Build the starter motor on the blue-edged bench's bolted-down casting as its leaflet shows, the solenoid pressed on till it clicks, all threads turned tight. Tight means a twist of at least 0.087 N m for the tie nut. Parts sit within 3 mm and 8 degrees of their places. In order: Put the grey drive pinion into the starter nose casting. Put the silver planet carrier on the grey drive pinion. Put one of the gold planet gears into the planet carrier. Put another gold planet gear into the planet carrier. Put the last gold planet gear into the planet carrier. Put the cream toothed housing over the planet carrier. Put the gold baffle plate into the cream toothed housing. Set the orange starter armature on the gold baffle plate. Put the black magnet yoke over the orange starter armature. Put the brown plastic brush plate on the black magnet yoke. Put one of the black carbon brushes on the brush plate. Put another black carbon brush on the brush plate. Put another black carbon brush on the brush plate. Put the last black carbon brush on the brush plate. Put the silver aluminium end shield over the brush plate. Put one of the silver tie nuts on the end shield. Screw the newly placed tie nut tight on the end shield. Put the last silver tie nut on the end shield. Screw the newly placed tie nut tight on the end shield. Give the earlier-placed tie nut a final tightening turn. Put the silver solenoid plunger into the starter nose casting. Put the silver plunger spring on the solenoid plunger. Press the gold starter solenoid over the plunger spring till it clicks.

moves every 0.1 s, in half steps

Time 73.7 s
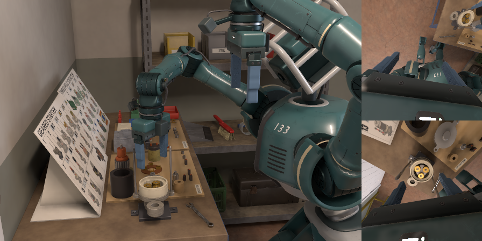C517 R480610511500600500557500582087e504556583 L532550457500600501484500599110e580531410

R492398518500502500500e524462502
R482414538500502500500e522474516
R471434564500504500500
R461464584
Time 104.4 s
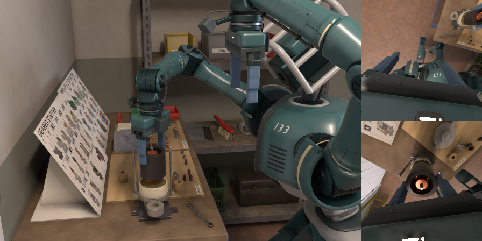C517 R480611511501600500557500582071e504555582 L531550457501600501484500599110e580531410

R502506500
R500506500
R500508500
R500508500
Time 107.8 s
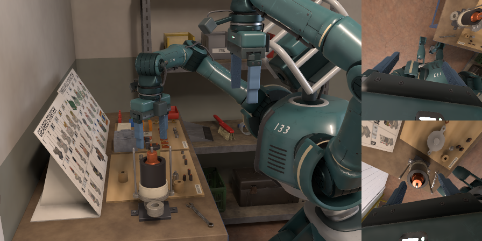C517 R479600519501600500566500575081e508552589 L532550456500600501484499599110e580531410

R491510604500528500500e531508582
R491528604502528500500e529520582
R491536602502530500500e529528578
R489540602500530500500e533532574
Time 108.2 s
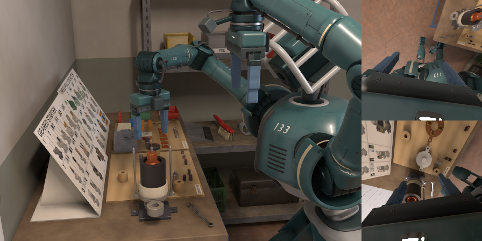C517 R477605541500600500580500560081e514555606 L532550457500600501484499599110e580531410

R491542600500530500500e535534570
R491546596500530498500
R491554592502530500500
R491566586502530500500
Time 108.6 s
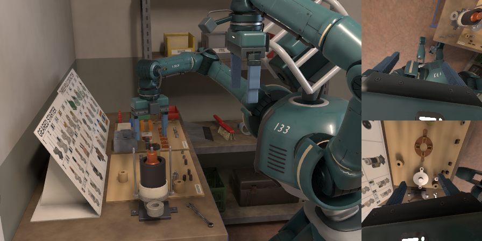C517 R474615562501600500592500540081e522564621 L532550457500600501484499599110e580531410

R493576576500528500500
R495586562500528500500e522540534
R494588546500526500500e516532524
R496582530500520500500
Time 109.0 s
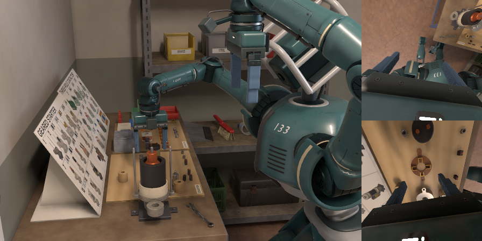C517 R473632575501600499598500521081e526573629 L532550457500600501484499599110e580531410

R498570516500516500500
R500550506502510500500
R500528502502506500500
R500512500500502500500
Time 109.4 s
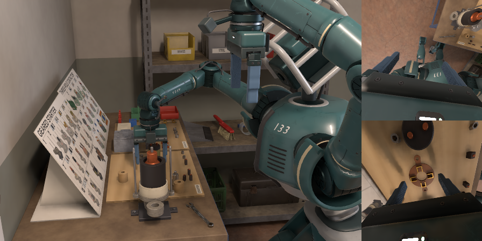C517 R473644578501600500599499512081e526576630 L532550457500600501484499599110e580531410

hold
R500500500
hold
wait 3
R500512500
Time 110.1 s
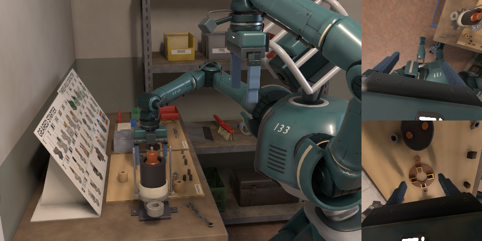C517 R473644578501600500599499512081e526577630 L532550457500600501484499599110e580531410

R500522500
R500526500e496516502
R500520500e498520504
Re500508502
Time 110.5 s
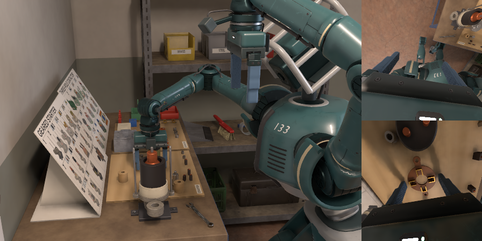C517 R473649578501600500599499512081e525579630 L532550457500600501484500599110e580531410

R500504500
hold
hold
R500500500500500500474
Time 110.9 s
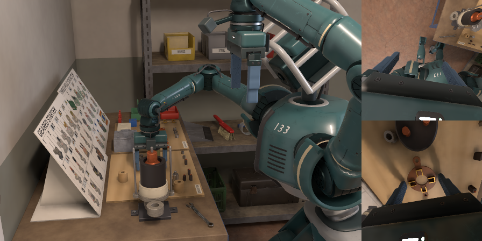C517 R473649578501600500599499512081e525579630 L532550457500600501484499599110e580531410

hold
hold
hold
hold
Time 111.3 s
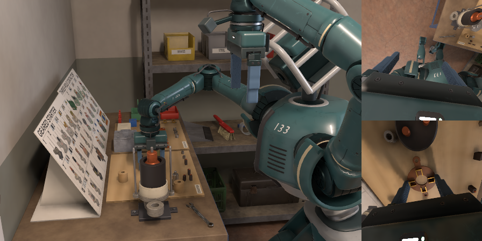C517 R473649578501600500599499512063e525579630 L532550457500600501484499599110e580531410

hold
R500496500
R500482500500498500500
R500462498500494500500
R500440494500484500500
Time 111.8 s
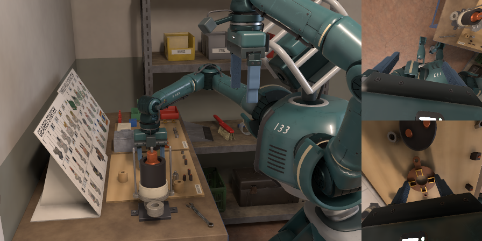C517 R473645577501600500599499514063e526579630 L532550457500600501484500599110e580531410

R500422490500472500500
R502418482500466500500
R504420474500464500500
R504426466500464500500
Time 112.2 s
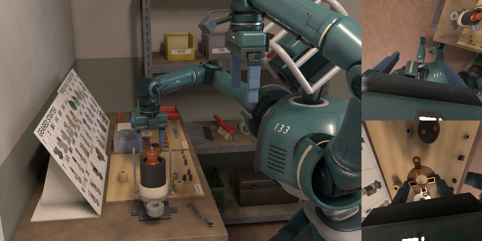C517 R473629574500600500593500536063e525574628 L532550457500600501484500599110e580531410

R504430460500464500500
R504438454500464500500e482462470
R506442448500464500500
R506448446502464500500
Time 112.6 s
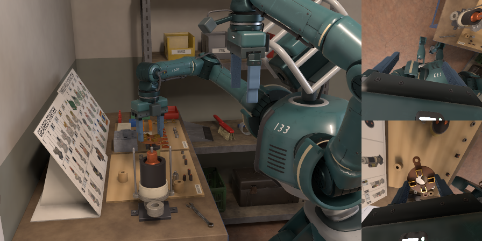C517 R474615564500600500580500560063e522567623 L532550457500600501484500599110e580531410

R505452444500464500500
R505456440500464500500
R505460438500464500500
R505462438500464500500
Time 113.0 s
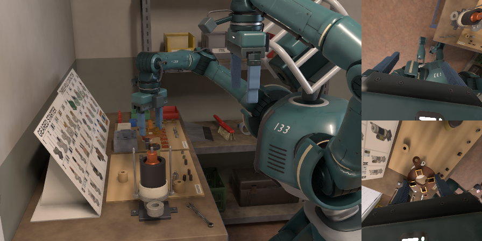C517 R475605552500600500561500579063e517561614 L532550457500600501484500599110e580531410

R505462438500464500500
R505460436500462500500e482472450
R505462436500464500500e484472448
R507462436500464500500e484476446
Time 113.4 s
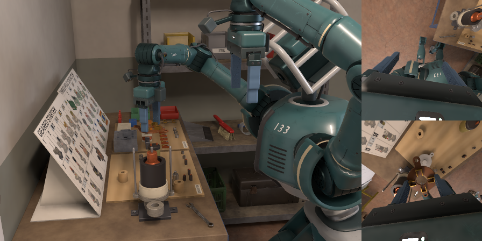C517 R477597538500600500538500593063e512556603 L532550457500600501484500599110e580531410

R505462434500464500500e481480444
R505466430498464500500e481482440
R507472426500464500500e483484436
R507486422500464500500e483490432
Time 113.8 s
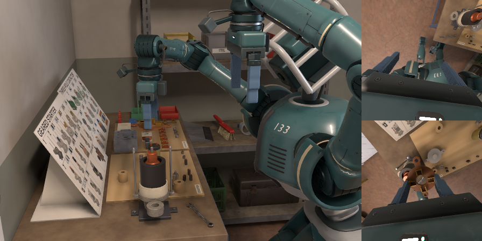C517 R478590524501600500512500599063e509552591 L532550457500600500484500599110e580531410

R507502422500464500500e481498436
R503528444498470500500e482510458
R502546468498476500500
R500544488500486500500
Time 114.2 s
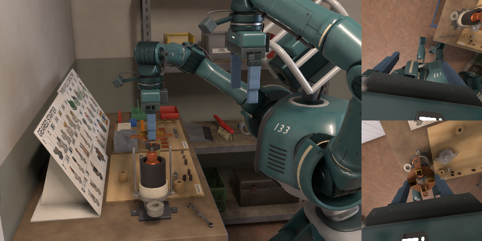C517 R480595511501600500489500599063e505553581 L532550457500600501484499599110e580531410

R500530496
R502514500
R500504500
hold
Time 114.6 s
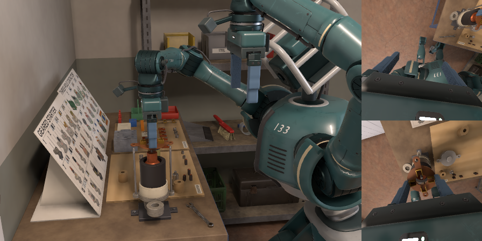C517 R480599511501600500487500599063e504555581 L532550457500600501484500599110e580531410

R500500500
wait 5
R500502500
R500504500
R500506500
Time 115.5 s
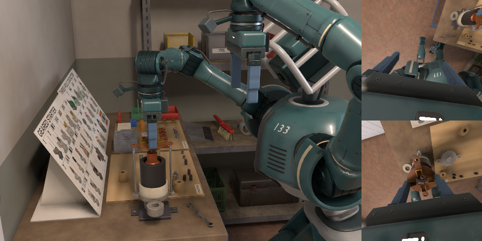C517 R480599511501600500487500599063e504555581 L532550457500600501484499599110e580531410

R500508500
R500508500
R500506500
R500504500
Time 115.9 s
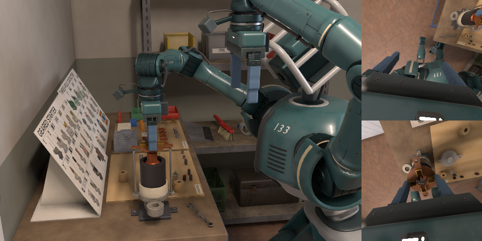C517 R480601511501600500487500599063e504556582 L532550457500600501484499599110e580531410

R500506500
R500508500
R500510500
R500510500
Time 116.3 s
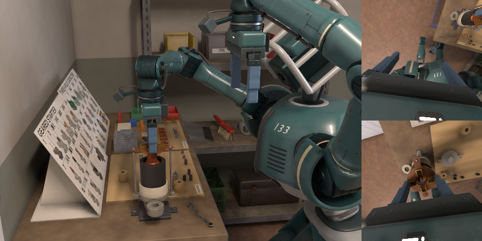C517 R480602511501600500487500599063e503556582 L532550457500600501484499599110e580531410

R500510500
R500510500
R500508500
R500506500
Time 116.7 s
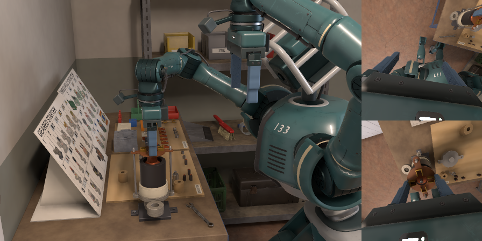C517 R480604511501600500487500599063e503557582 L532550457500600501484499599110e580531410

R500506500
R500508500
R500510500
R500510500
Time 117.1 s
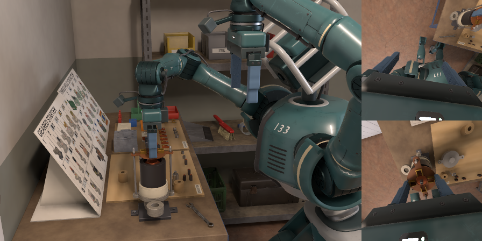C517 R480606511501600500487500599063e503558582 L532550457500600501484499599110e580531410

R500510500
R500510500
R500512500
R500512500
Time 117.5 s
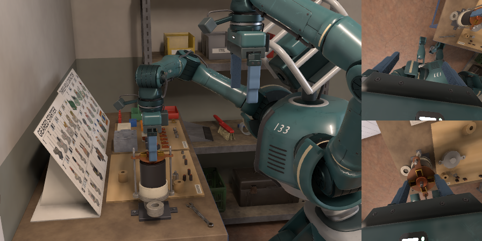C517 R480608511501600500487500599063e502559583 L532550457500600501484499599110e580531410

R500512500
R500510500
R500506500
R500502500
